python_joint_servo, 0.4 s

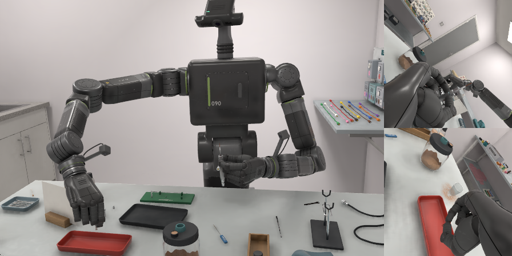R joints 89 54 -109 64 130 -39 -50, 589 -365 55, 5 4 -100, 77 64 6, 0, tips 18 37 106, 19 53 108, 6 43 68, -10 41 61, -21 40 55. L joints 16 16 -28 102 98 -32 28, 438 -51 172, -18 -97 18, -98 18 2, 0, tips 18 -35 106, 19 -54 108, 7 -45 63, -10 -43 56, -22 -42 51. Torso joints 369. Base. Camera 1378 -68 502, -97 -5 -24, -4 100 -4
right.servo_j([1.553, 0.934, -1.911, 1.114, 2.274, -0.689, -0.869])
right.gripper.move(0.000)
right.move_thumb(0.018, 0.037, 0.106)
right.move_index(0.019, 0.053, 0.108)
right.move_middle(0.006, 0.043, 0.068)
right.move_ring(-0.010, 0.041, 0.061)
right.move_little(-0.021, 0.040, 0.055)
left.servo_j([0.278, 0.274, -0.487, 1.781, 1.713, -0.563, 0.493])
left.gripper.move(0.000)
left.move_thumb(0.018, -0.035, 0.106)
left.move_index(0.019, -0.054, 0.108)
left.move_middle(0.007, -0.045, 0.063)
left.move_ring(-0.010, -0.043, 0.056)
left.move_little(-0.022, -0.042, 0.051)
torso.move(0.369)
base.move(0.000, 0.000, 0.000)

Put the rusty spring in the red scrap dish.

right.servo_j([1.517, 0.928, -1.897, 1.102, 2.280, -0.672, -0.889])
right.move_thumb(0.018, 0.040, 0.105)
right.move_index(0.020, 0.050, 0.106)
right.move_middle(0.006, 0.043, 0.069)
right.move_ring(-0.010, 0.041, 0.060)
left.servo_j([0.278, 0.275, -0.488, 1.781, 1.712, -0.562, 0.494])
left.move_thumb(0.021, -0.055, 0.095)
left.move_index(0.024, -0.034, 0.090)
left.move_ring(-0.010, -0.042, 0.057)
